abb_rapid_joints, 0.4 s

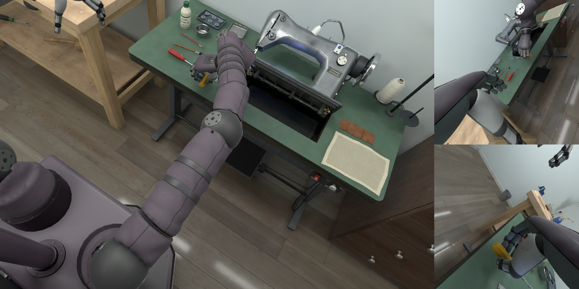R joints 1 72 38 48 -16 60 -95, 749 37 815, 24 13 -96, -31 95 5, 16, tips 15 25 139, 20 57 140, 4 56 140, -12 52 136, -27 53 120. L joints 29 1 15 103 10 45 -53, 520 379 1024, 0 0 -100, -88 48 0, 114, tips 15 25 137, 21 -109 140, 4 -110 141, -13 -110 136, -28 -109 119. Torso joints 458. Camera 80 -315 1646, 47 16 -87, 53 -84 14
T_ROB_R: MoveAbsJ [1.4,71.9,38.0,47.6,-15.9,60.3,-95.0], vmax, fine, tool0;
T_ROB_R: g_MoveTo 16.0;
T_ROB_R: Set_thumb [14.7,25.1,139.4];
T_ROB_R: Set_index [19.8,56.8,140.2];
T_ROB_R: Set_middle [4.1,55.5,140.4];
T_ROB_R: Set_ring [-12.4,51.5,135.7];
T_ROB_R: Set_little [-27.2,53.1,120.4];
T_ROB_L: MoveAbsJ [29.3,1.4,15.4,103.1,9.6,44.7,-53.4], vmax, fine, tool0;
T_ROB_L: g_MoveTo 114.2;
T_ROB_L: Set_thumb [14.7,24.6,137.3];
T_ROB_L: Set_index [21.0,-109.5,140.5];
T_ROB_L: Set_middle [4.1,-109.7,140.9];
T_ROB_L: Set_ring [-12.8,-110.1,136.1];
T_ROB_L: Set_little [-27.8,-109.4,119.0];
Set_torso [457.8];

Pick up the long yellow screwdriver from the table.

T_ROB_R: MoveAbsJ [-5.6,55.5,28.6,71.5,-17.5,55.6,-81.3], vmax, fine, tool0;
T_ROB_R: g_MoveTo 1.2;
T_ROB_R: Set_thumb [13.9,55.4,129.3];
T_ROB_R: Set_index [19.1,39.1,132.4];
T_ROB_R: Set_middle [4.6,44.9,135.4];
T_ROB_R: Set_ring [-11.6,47.0,133.5];
T_ROB_L: Set_thumb [14.7,24.7,137.9];
T_ROB_L: Set_index [20.9,-109.6,140.4];
T_ROB_L: Set_middle [4.2,-109.8,140.9];
T_ROB_L: Set_ring [-12.7,-109.8,135.8];
T_ROB_L: Set_little [-27.8,-111.2,118.0];
